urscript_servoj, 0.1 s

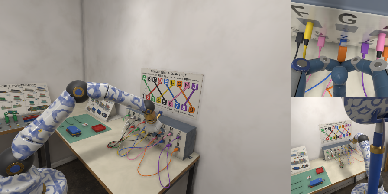R joints 10 37 -16 76 36 46 70, 695 -162 114, 51 9 -86, -28 -92 -26, 9, tips 0 -8 133, 6 7 133, 18 -11 96. Torso joints 425. Base. Camera 30 -677 561, 70 67 -24, 70 -71 6
servoj([0.1681, 0.6383, -0.2854, 1.3326, 0.6222, 0.7968, 1.2198])
rq_move(238)
set_thumb([0.000, -0.008, 0.133])
set_index([0.006, 0.007, 0.133])
set_middle([0.018, -0.011, 0.096])
set_torso([0.425])
set_base([0.000, 0.000, 0.0000])

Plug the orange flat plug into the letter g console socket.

servoj([0.1684, 0.6537, -0.2795, 1.3231, 0.6291, 0.7780, 1.2150])
rq_move(255)
set_thumb([0.000, -0.003, 0.130])
set_index([0.003, 0.001, 0.130])
set_middle([0.018, -0.011, 0.095])
set_base([0.000, 0.000, -0.0005])
